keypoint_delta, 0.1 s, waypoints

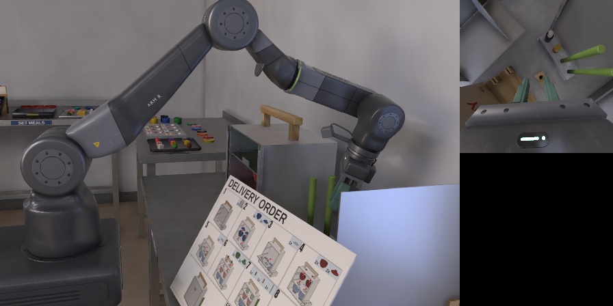R 256 332 897, -31 93 19, 25 -11 96, 29. Base. Camera 1306, 1 24 97, 100 -3 0

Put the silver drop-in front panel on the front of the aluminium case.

R499495502538497423491516423 B500499500
